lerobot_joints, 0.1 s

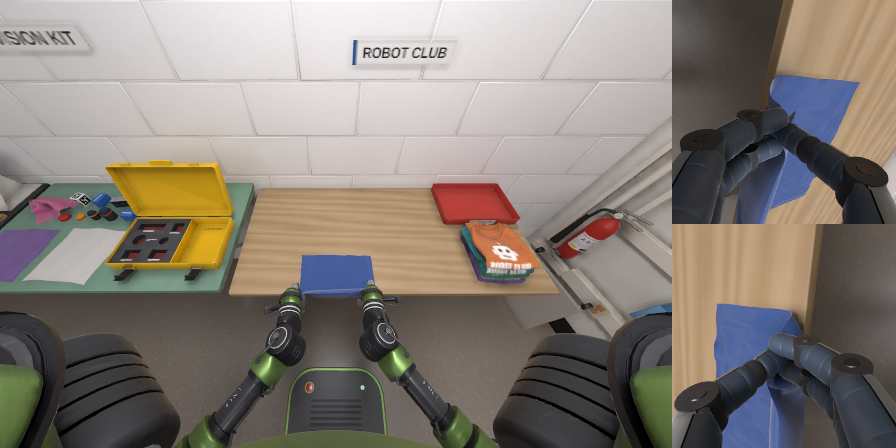R joints -40 -31 126 -60 -46 -129, 397 -128 98, 53 -17 -83, -84 -18 -51, 0, tips 0 -7 145, 12 -2 146, -12 2 147. L joints -38 -34 128 -61 -48 -106, 385 125 98, 53 -3 -85, 84 18 51, 0, tips 0 4 144, 12 -5 146, -12 -7 146. Torso joints 657. Base. Head 0 52. Camera 105 0 856, 62 0 -79, 0 -100 0
{"right_j1.pos": -40.4, "right_j2.pos": -31.3, "right_j3.pos": 125.7, "right_j4.pos": -59.8, "right_j5.pos": -46.4, "right_j6.pos": -129.5, "right_grip.pos": 0, "right_thumb_x.pos": 0.0, "right_thumb_y.pos": -7.0, "right_thumb_z.pos": 144.8, "right_index_x.pos": 11.5, "right_index_y.pos": -1.9, "right_index_z.pos": 145.6, "right_middle_x.pos": -11.5, "right_middle_y.pos": 2.5, "right_middle_z.pos": 147.4, "left_j1.pos": -38.3, "left_j2.pos": -34.4, "left_j3.pos": 128.0, "left_j4.pos": -61.0, "left_j5.pos": -48.4, "left_j6.pos": -105.5, "left_grip.pos": 0, "left_thumb_x.pos": 0.0, "left_thumb_y.pos": 3.6, "left_thumb_z.pos": 144.2, "left_index_x.pos": 11.5, "left_index_y.pos": -5.4, "left_index_z.pos": 146.0, "left_middle_x.pos": -11.5, "left_middle_y.pos": -7.5, "left_middle_z.pos": 145.8, "t1.pos": 656.8, "forward.pos": 0.0, "left.pos": 0.0, "turn_left.pos": 0.0, "pan.pos": 0.1, "tilt.pos": 52.0}

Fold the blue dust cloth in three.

{"right_j1.pos": -38.3, "right_j2.pos": -28.3, "right_j3.pos": 123.8, "right_j4.pos": -56.9, "right_j5.pos": -45.1, "right_j6.pos": -138.2, "right_grip.pos": 0, "right_thumb_x.pos": 0.0, "right_thumb_y.pos": 9.2, "right_thumb_z.pos": 136.5, "right_index_x.pos": 11.5, "right_index_y.pos": -12.6, "right_index_z.pos": 140.0, "right_middle_x.pos": -11.5, "right_middle_y.pos": -12.9, "right_middle_z.pos": 139.9, "left_j1.pos": -34.5, "left_j2.pos": -32.0, "left_j3.pos": 126.4, "left_j4.pos": -58.7, "left_j5.pos": -45.0, "left_j6.pos": -109.4, "left_grip.pos": 0, "left_thumb_x.pos": 0.0, "left_thumb_y.pos": -11.5, "left_thumb_z.pos": 135.7, "left_index_x.pos": 11.5, "left_index_y.pos": 6.4, "left_index_z.pos": 140.5, "left_middle_x.pos": -11.5, "left_middle_y.pos": 4.8, "left_middle_z.pos": 140.5, "t1.pos": 656.8, "forward.pos": -0.1, "left.pos": 0.0, "turn_left.pos": 0.0, "pan.pos": 0.1, "tilt.pos": 52.1}
